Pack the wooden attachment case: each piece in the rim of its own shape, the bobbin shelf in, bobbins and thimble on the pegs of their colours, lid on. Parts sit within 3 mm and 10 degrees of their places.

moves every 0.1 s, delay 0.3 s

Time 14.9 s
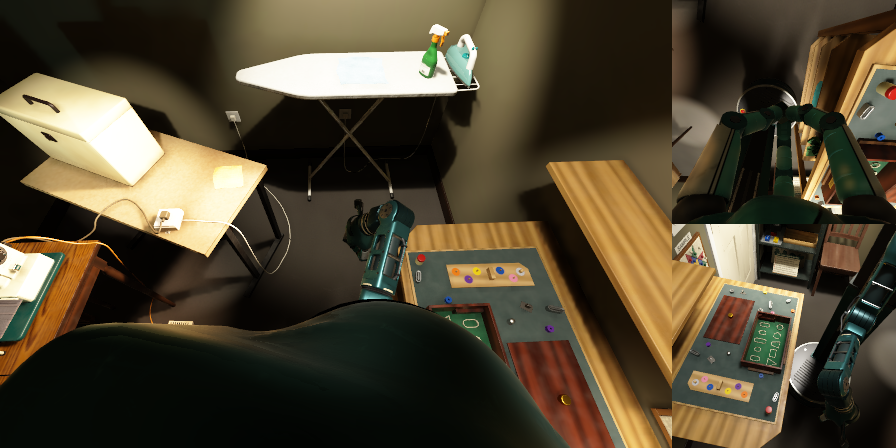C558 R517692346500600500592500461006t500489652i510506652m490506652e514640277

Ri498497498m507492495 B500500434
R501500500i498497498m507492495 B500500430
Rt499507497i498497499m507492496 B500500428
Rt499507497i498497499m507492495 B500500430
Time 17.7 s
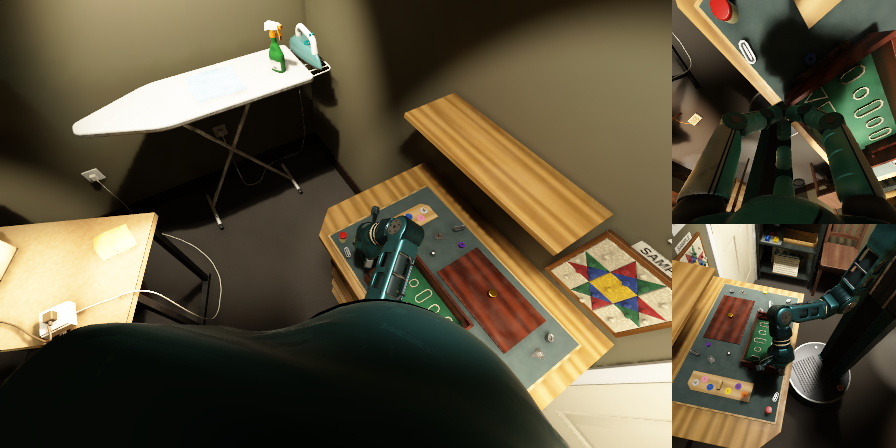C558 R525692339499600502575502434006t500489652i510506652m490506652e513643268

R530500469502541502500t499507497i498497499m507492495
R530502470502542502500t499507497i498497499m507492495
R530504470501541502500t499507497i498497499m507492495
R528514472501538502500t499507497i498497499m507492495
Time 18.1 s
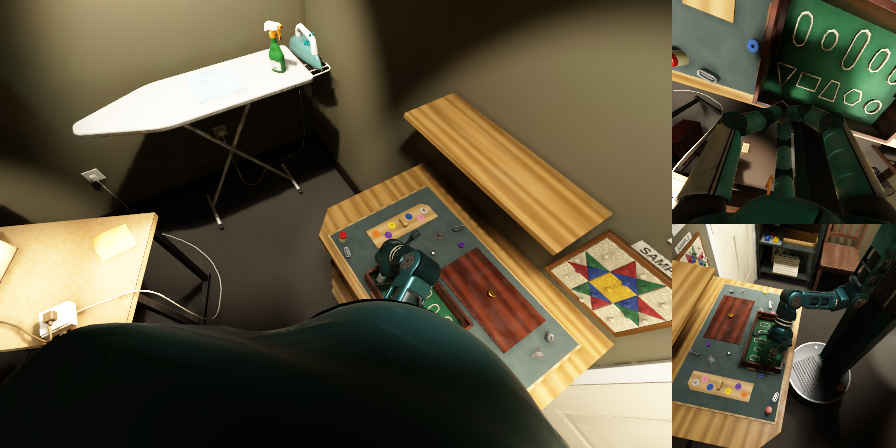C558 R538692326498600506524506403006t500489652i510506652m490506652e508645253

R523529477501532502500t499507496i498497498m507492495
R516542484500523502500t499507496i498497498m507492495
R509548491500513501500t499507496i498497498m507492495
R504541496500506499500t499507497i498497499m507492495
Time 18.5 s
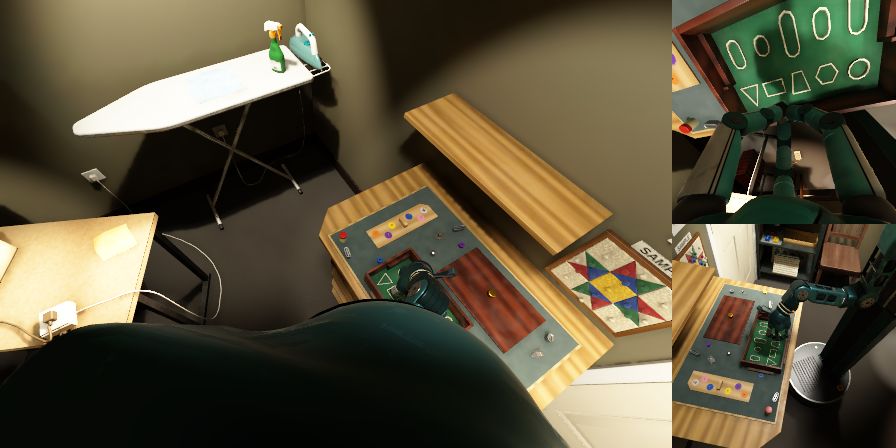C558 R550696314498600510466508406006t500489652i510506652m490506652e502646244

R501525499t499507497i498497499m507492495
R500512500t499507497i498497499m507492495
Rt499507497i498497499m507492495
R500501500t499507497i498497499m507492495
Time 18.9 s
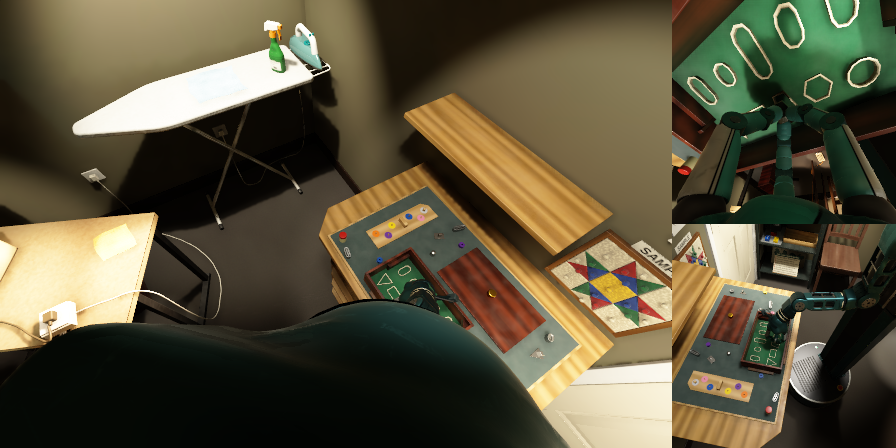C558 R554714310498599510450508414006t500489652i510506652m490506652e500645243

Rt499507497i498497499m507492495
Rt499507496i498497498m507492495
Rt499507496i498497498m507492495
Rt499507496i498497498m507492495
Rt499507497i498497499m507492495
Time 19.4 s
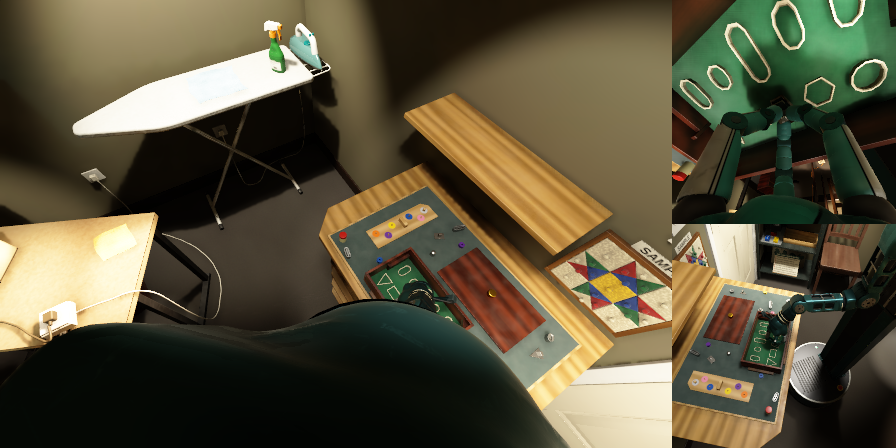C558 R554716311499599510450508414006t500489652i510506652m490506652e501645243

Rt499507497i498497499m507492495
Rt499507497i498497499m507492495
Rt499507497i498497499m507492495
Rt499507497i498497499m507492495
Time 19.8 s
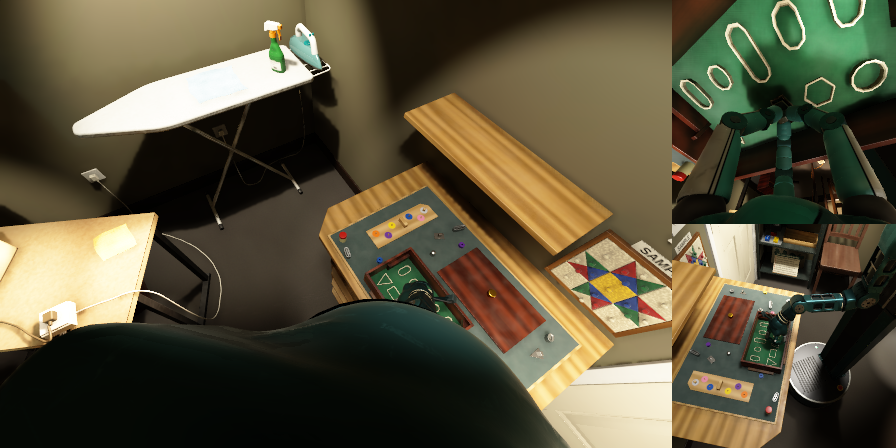C558 R554716311499599510450508414006t500489652i510506652m490506652e501645243

Rt499507497i498497499m507492495
Rt499507496i498497498m507492495
Rt499507496i498497498m507492495
Rt499507496i498497498m507492495
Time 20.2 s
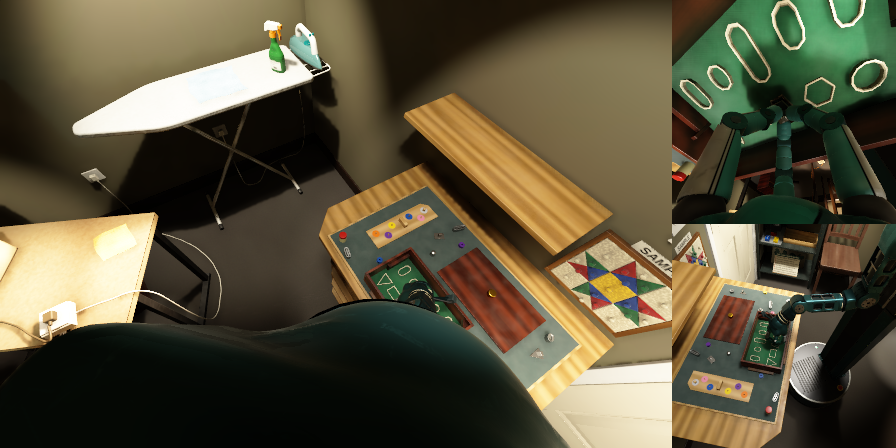C558 R554716311499599510450508414006t500489652i510506652m490506652e501645243

Rt499507497i498497499m507492495
Rt499507497i498497499m507492495
R500501501499500500500t499507497i498497499m507492495
R499502502497500499500t499507497i498497499m507492495
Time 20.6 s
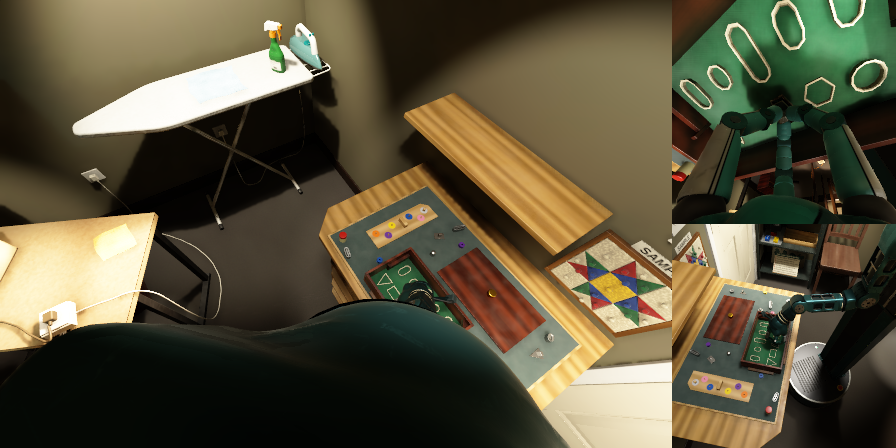C558 R554716311499599510450508414006t500489652i510506652m490506652e501645243

R499503502497500499500t499507497i498497499m507492495
R499504501t499507497i498497499m507492495
R500505500t499507496i498497498m507492495
R500504500t499507496i498497498m507492495
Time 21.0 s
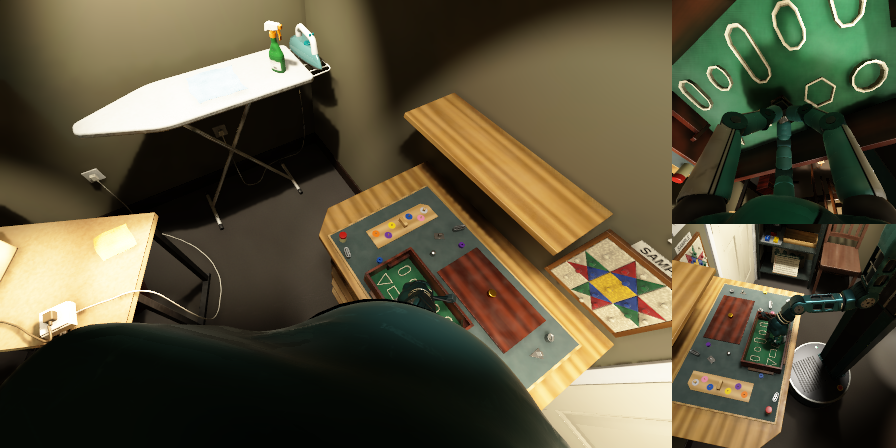C558 R554716311499600508450507414006t500489652i510506652m490506652e501646244

Rt499507496i498497498m507492495
R500501500t499507497i498497499m507492495
Rt499507497i498497499m507492495
Rt499507497i498497499m507492495
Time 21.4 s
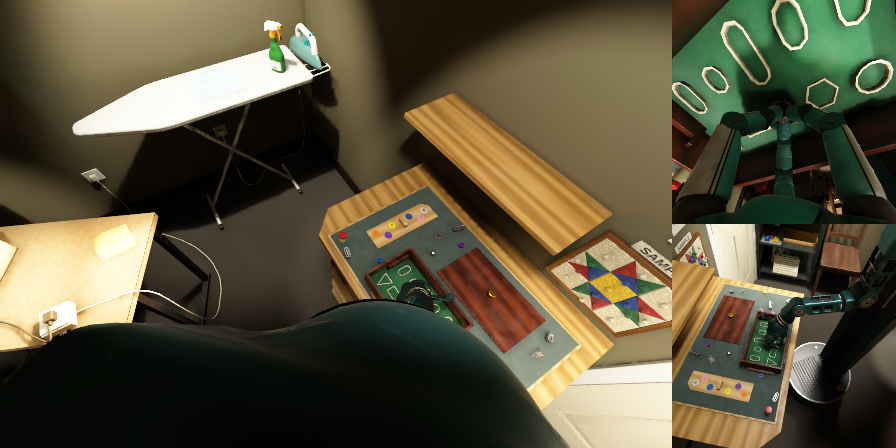C558 R553718311500600507450506413006t500489652i510506652m490506652e502646244

Rt499507497i498497499m507492495
Rt499507497i498497499m507492495
Rt499507497i498497499m507492495
Rt500503498i499498499m504496497
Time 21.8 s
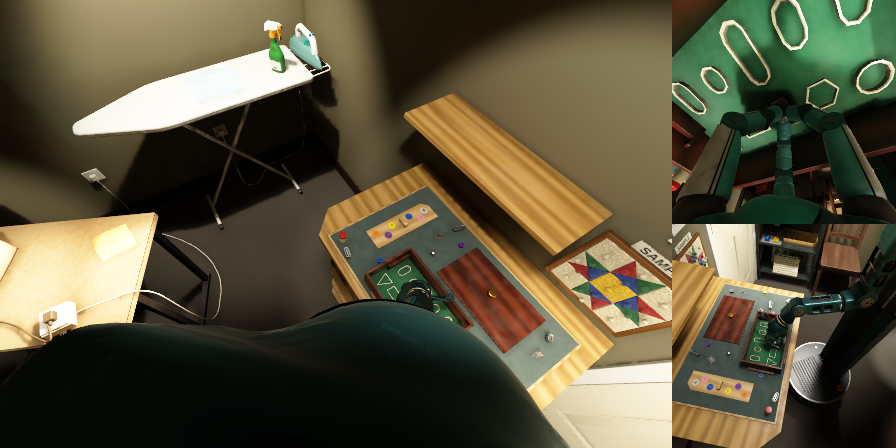C558 R553718311500600507450506413006t500489652i510506652m490506652e502646244

R500501500t500500499i500500499m501500500
Rt500499500i501501500m499500500
R500500500t500499500i502501500m499501500
R500499500t500498500i502501500m498501499
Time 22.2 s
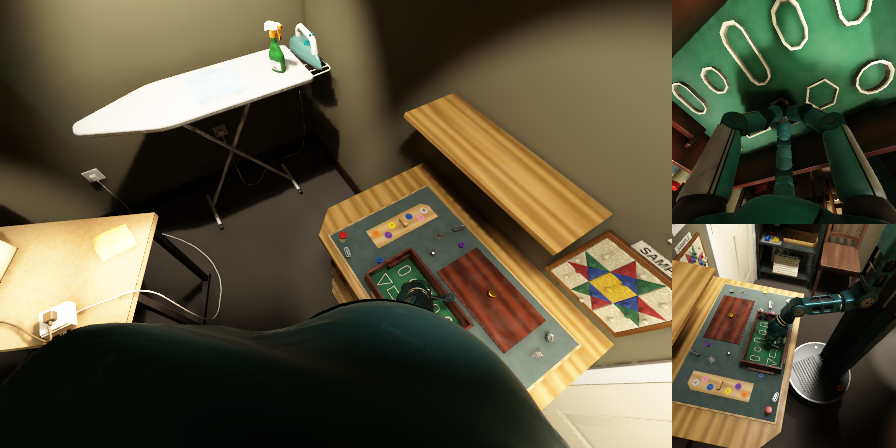C558 R553718311500600507450506413007t500488652i510506652m490506652e502646244

R500499500t500497500i503502500m498501500
R500496500t500495500i504502500m496502500
R500491500
R500478501500496499500t500498500
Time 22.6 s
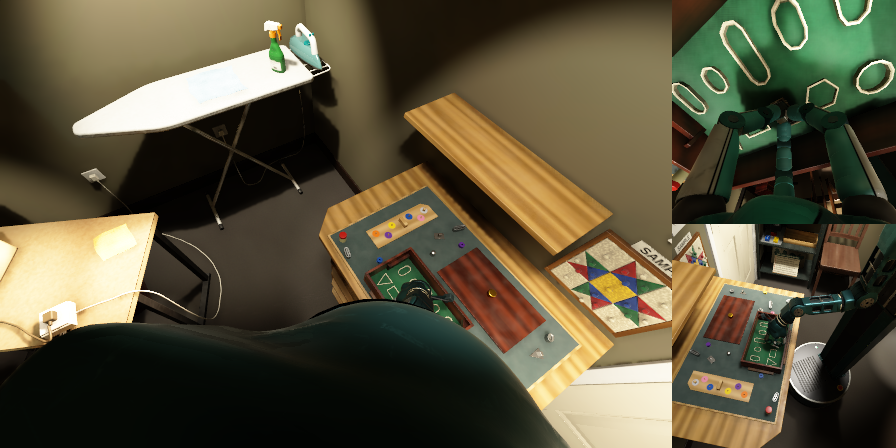C558 R553718311500600507450506413011t500486652i512507652m488507652e502646244

R502460502500491499500i501501501
R505451505500482498500
R507452509501471496500
R509463512502462494500
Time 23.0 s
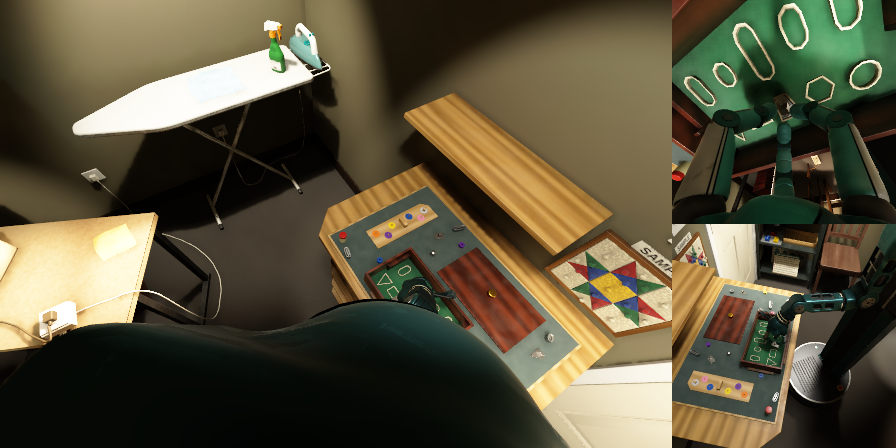C558 R553711311500600507454506411019t500482652i515509652m484509652e501646244

R511480514503457493500
R511493514503456491500
R511498513503457489500
R511500513503457487500
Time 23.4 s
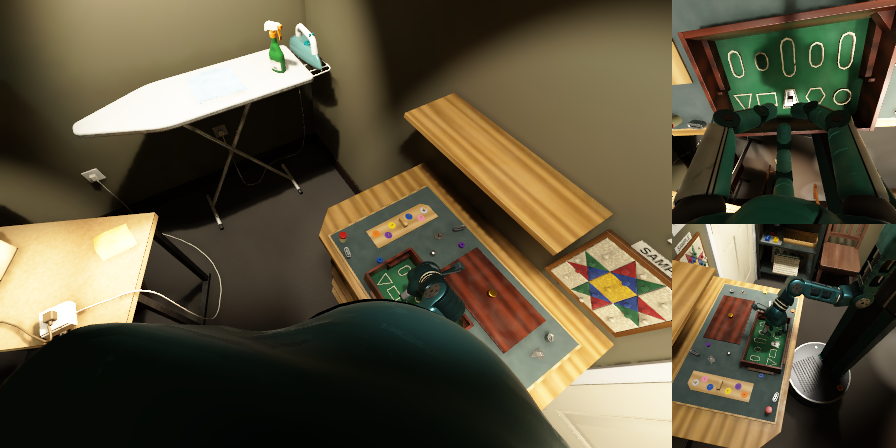C558 R557693315504599510499510401020t500482653i516509653m484509652e504646247

R510500513502457486500
R510500513502457485500
R510500514501457483500
R510500513500459481500
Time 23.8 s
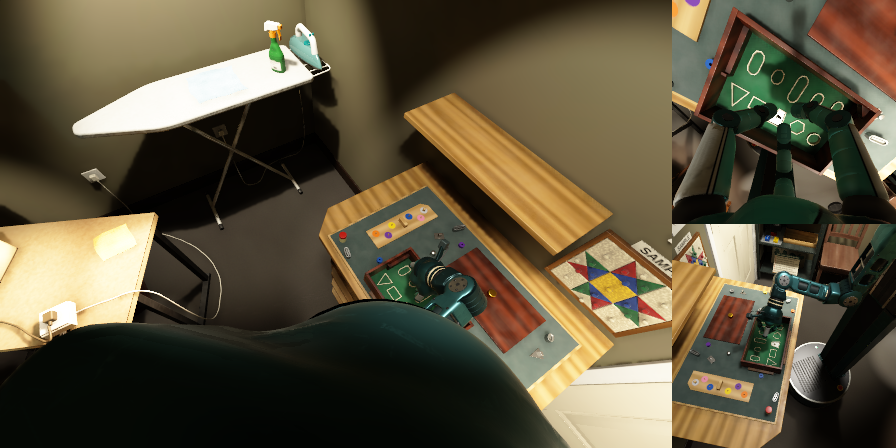C558 R561692321512597520561508421020t500482653i516509653m484509652e513645254

R510500513500459479500
R510501513499460478500
R510500514497460478500
R510500513494461478500
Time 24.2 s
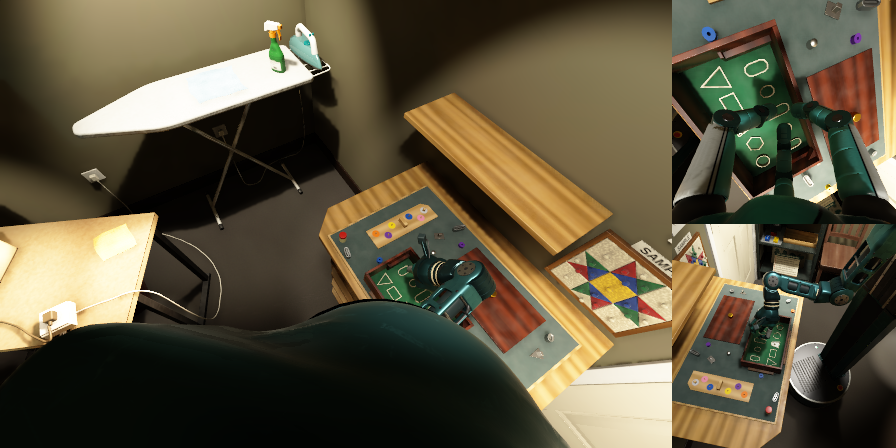C558 R566692327522592531595487472020t500482653i516509653m484509652e520643260

R510500514491462478500
R510500514489462479500
R511499514488462480500
R510499514487463481500
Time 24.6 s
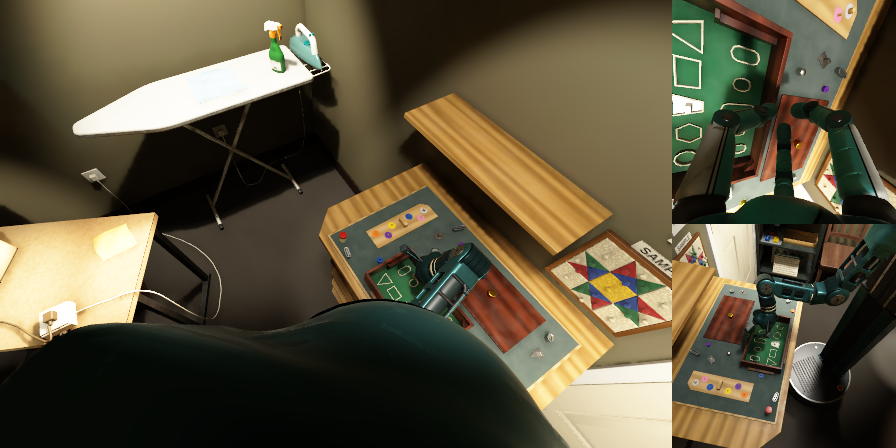C558 R571693333529586542585457530020t500482653i516509653m484509652e523642266

R510500514485463481500
R510500514484462482500
R511499514483462485500
R511499514481462487500
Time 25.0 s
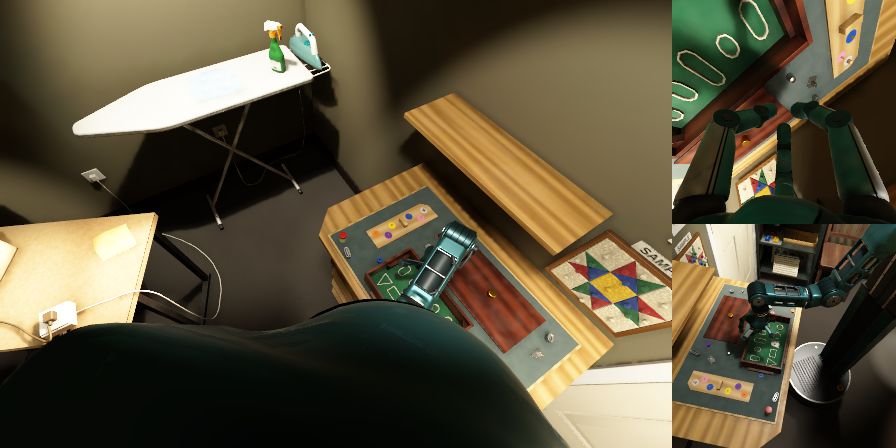C558 R575692339530585543539447576020t500482653i516509653m484509652e525639274

R511500514480461488500
R511500514481460490500
R511499514482460491500
R510499514483459492500
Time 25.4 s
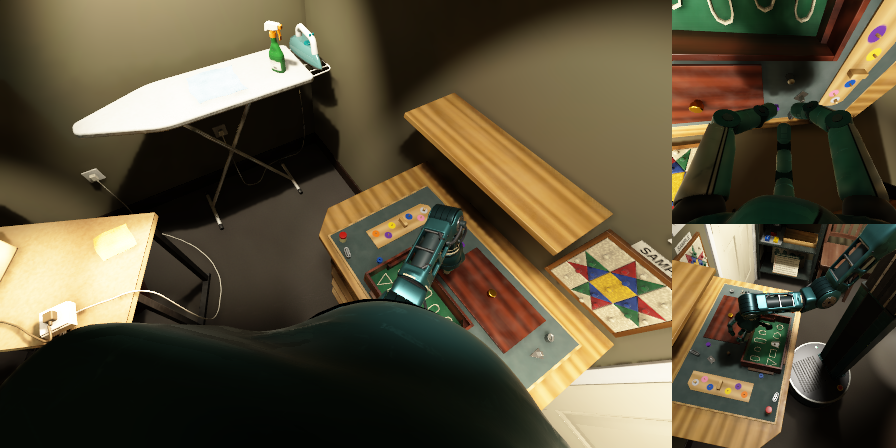C558 R580692345526589537478468592020t500482653i516509653m484509652e527635283

R510500514484459494500
R510500514485458495500
R511499514487458495500
R511500512490460494500
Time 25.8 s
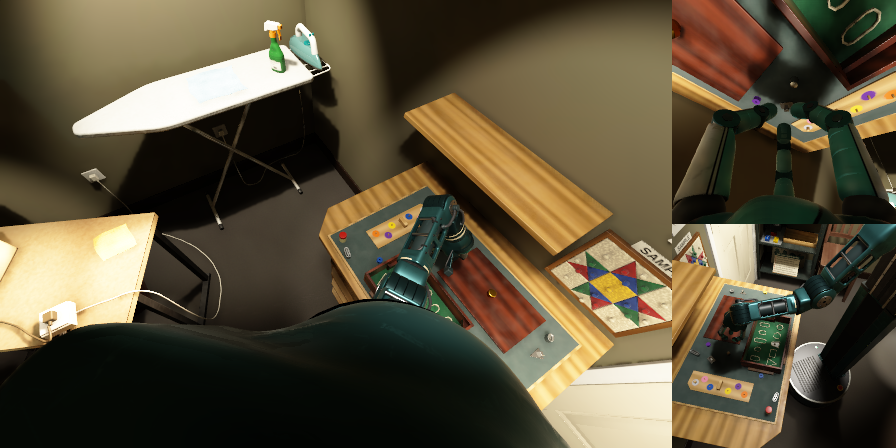C558 R584692351518595525425496566020t500482653i516509653m484509652e529630290

R509500511494465495500
R506500507496474496500
R503500504498484497500
R501500502500493499500
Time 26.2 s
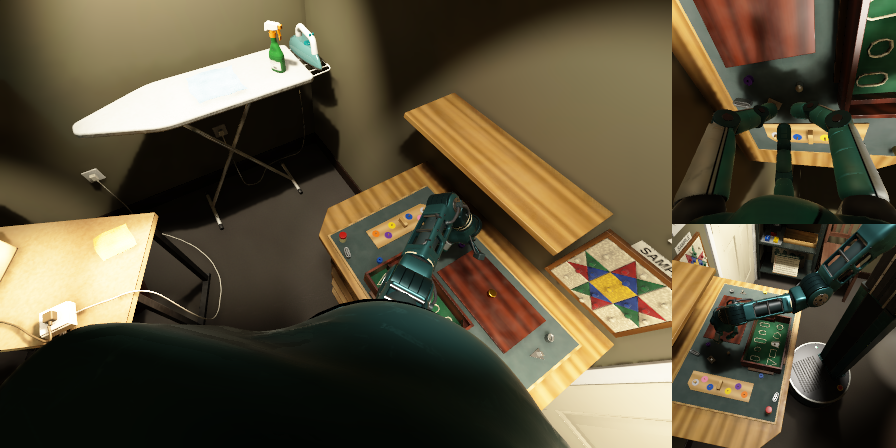C558 R589692357513598516401511511020t500482653i516509653m484509652e531628293

R500500501501498500500
hold
hold
hold
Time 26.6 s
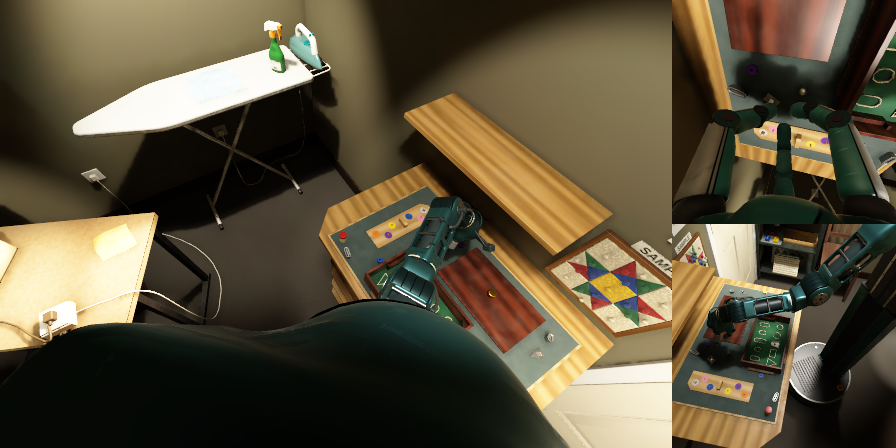C558 R590692359512598516401514490020t500482653i516509653m484509652e532628292

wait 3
Re500506500
hold
R500499499e499509499
Re500510499
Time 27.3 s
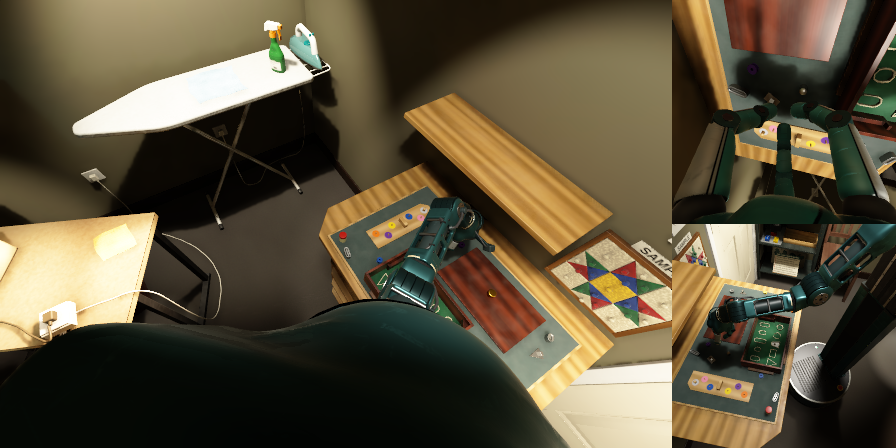C558 R590692359512598517401514490020t500482653i516509653m484509652e532628292

Re500512499
Re500512500
Re500513500
Re500514501
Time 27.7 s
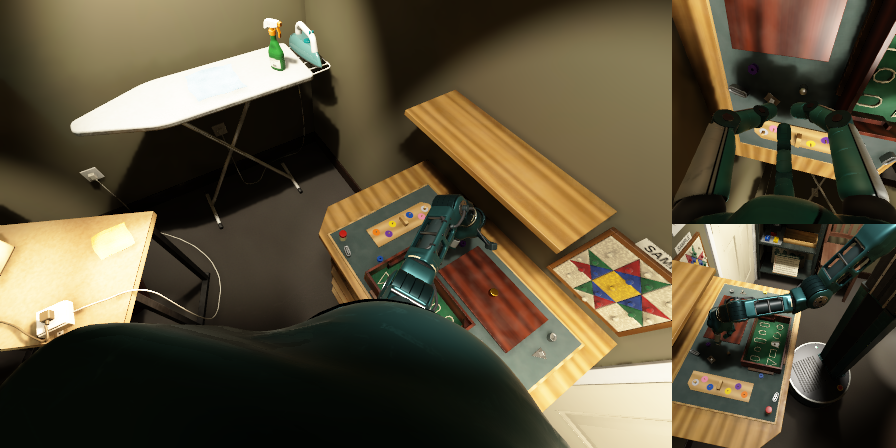C558 R590689358512598517402514490020t500482653i516509653m484509652e531629291

Re500514501
Re501515501
Re501516502
Re501517502
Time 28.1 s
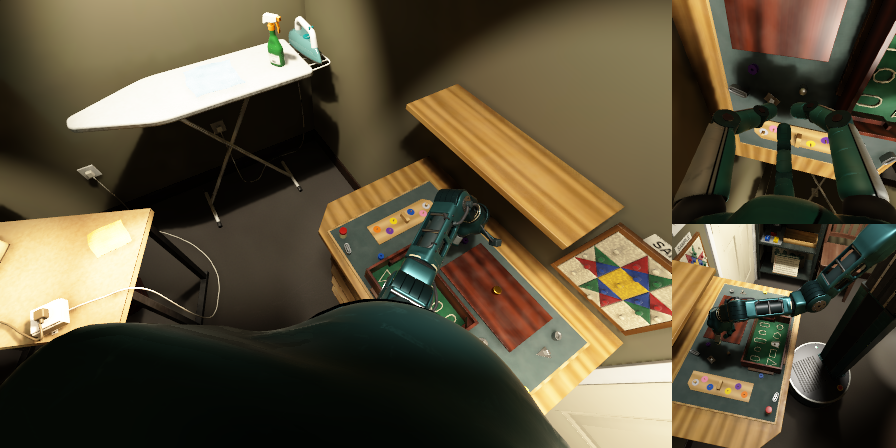C558 R590683358512598517402514490020t500482653i516509653m484509652e531629291

Re501517503
Re502517503
Re502517504
Re502517504
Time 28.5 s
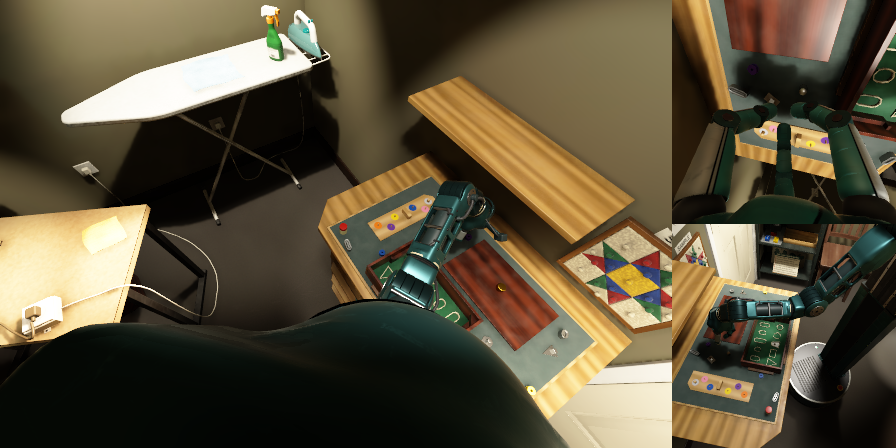C558 R590676358512598517402514490020t500482653i516509653m484509652e531629291

Re503516504
Re503516505
Re503516505
Re503516505
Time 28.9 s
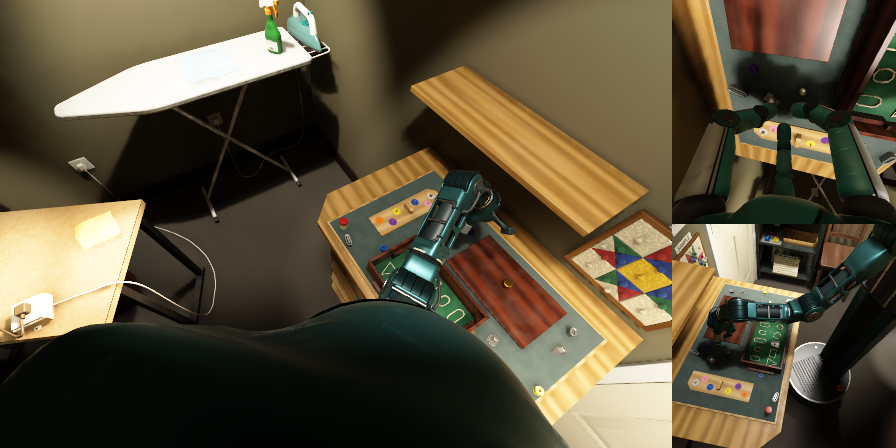C558 R590668358512598517401514490020t500482653i516509653m484509652e532628292

Re503515506
Re504514506
Re504514506
Re504514506
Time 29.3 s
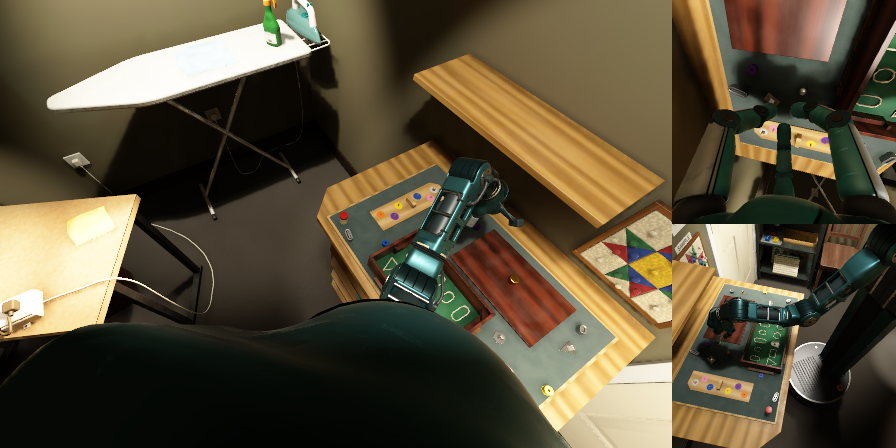C558 R590659358512598517401514490020t500482653i516509653m484509652e533626294

Re504513507
Re504513507
Re504513507
Re504513507
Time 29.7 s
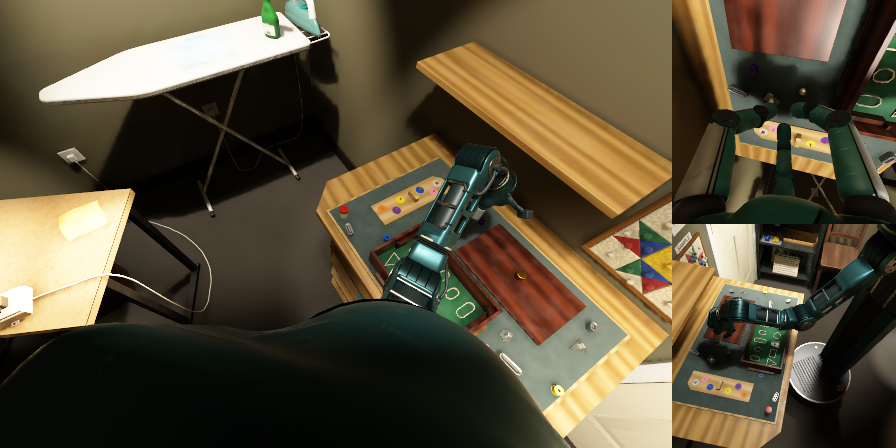C558 R590650358512598517401514490020t500482653i516509653m484509652e534624296

Re504512507
Re504511507
Re504511507
Re504511507
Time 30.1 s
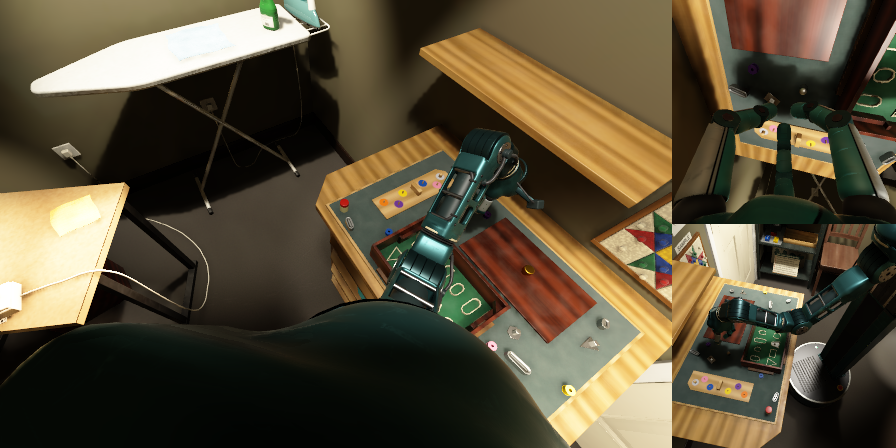C558 R590641358512598517402514490020t500482653i516509653m484509652e536621299

Re505510508
Re505510508
Re505510508
Re505510508
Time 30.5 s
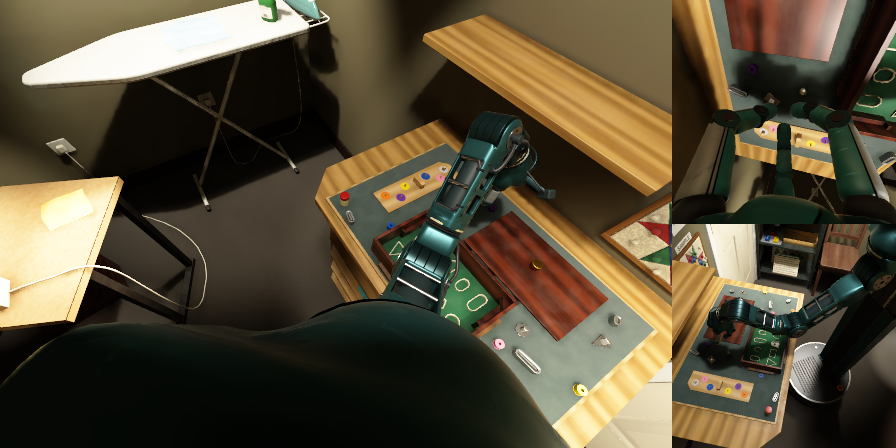C558 R590633358512598517401514490020t500482653i516509653m484509652e538618302

Re505509508
Re504509508
Re504507507
Re503506506
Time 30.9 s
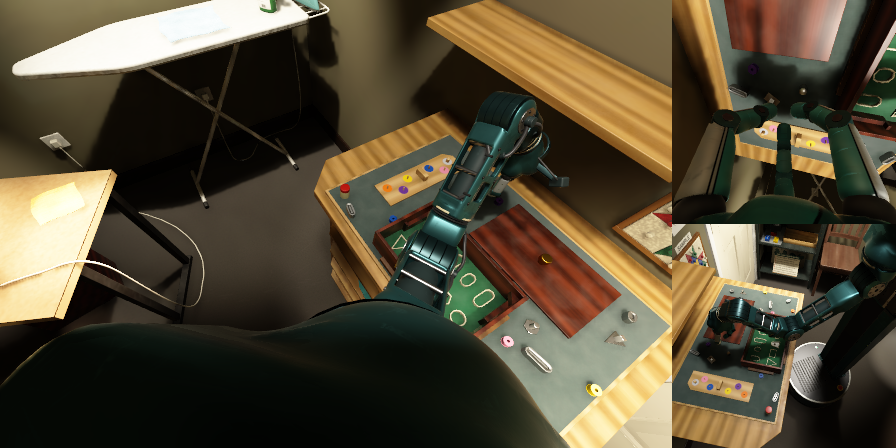C558 R590624358512598517401514490020t500482653i516509653m484509652e540613305

Re503505505
R500501500e502505504
Re502504504
Re502503503
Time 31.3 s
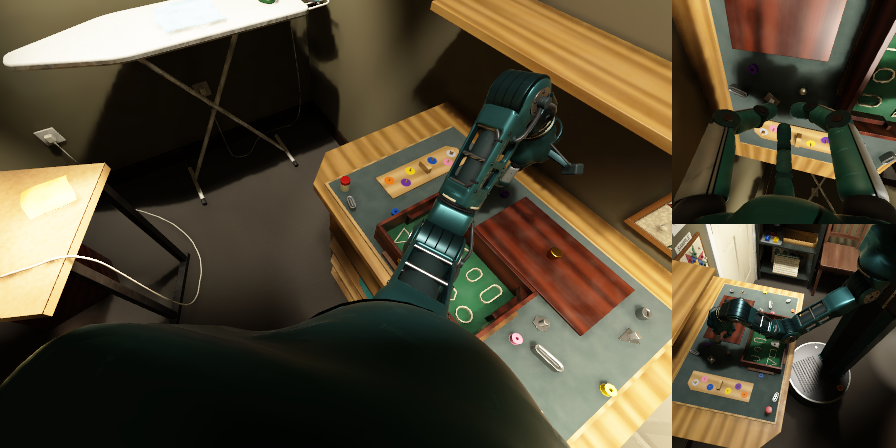C558 R590616358512598517401514490020t500482653i516509653m484509652e541609308

Re502503503
hold
R500501500e501502502
hold
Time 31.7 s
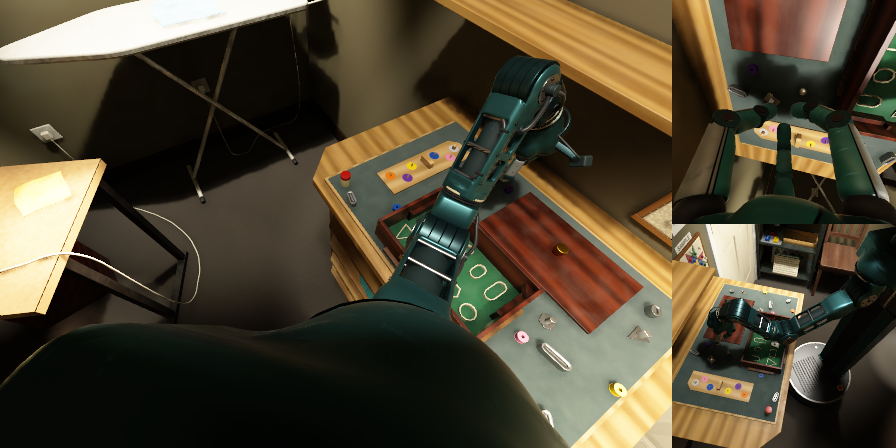C558 R590611358512598517401514490020t500482653i516509653m484509652e542606309

hold
hold
hold
R500501500500502500500
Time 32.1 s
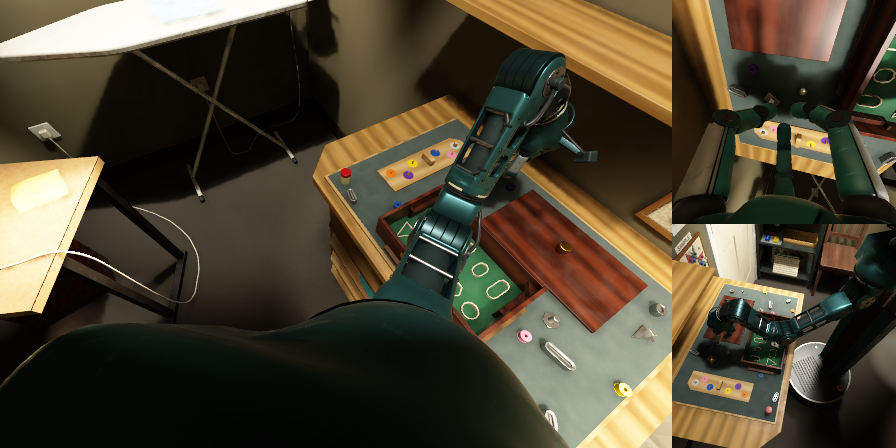C558 R590609358512598517401514490020t500482653i516509653m484509652e543605310

R500500501501506500500
R501500503504515501500
R502500506508524501500
R504501511516531499500
R507501515523536497500
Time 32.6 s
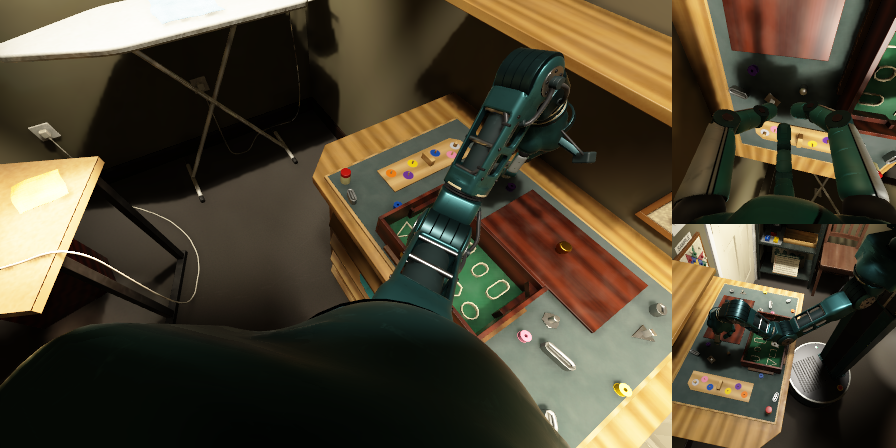C558 R590609359513598517401514494020t500482653i516509653m484509652e543604310

R510501518528537497500
R512501521531535499500
R513502522533533502500
R514502523534531505500
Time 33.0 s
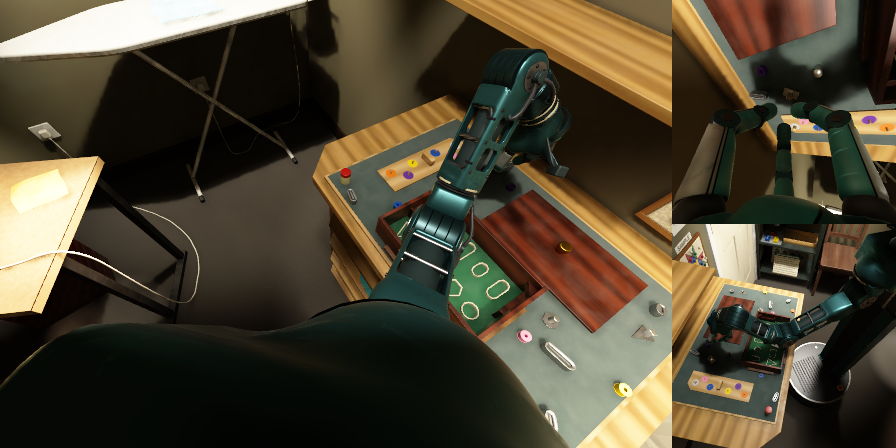C558 R592609363524592531409510540020t500482653i516509653m484509652e540605312

R514501524534529508500
R514501523534527511500
R512500520533525514500
R509501517532523517500
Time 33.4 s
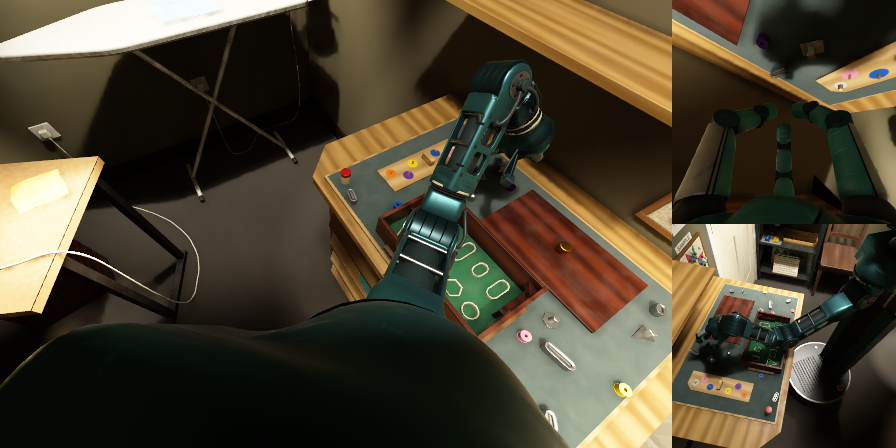C558 R598610374543572554439479577020t500482653i516509653m484509652e539606311

R505500512530521520500
R502500508527520523500
R500499505525520525500
R500500503523519526500
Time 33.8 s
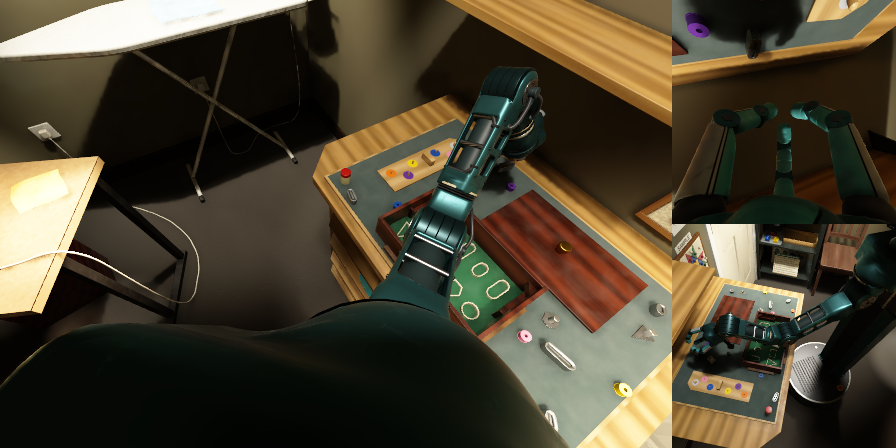C558 R604610383554553566478433571020t500482653i516509653m484509652e541605311

R499499503522519526500
R498499503521519527500
R496499501518519529500
R496499498515520531500
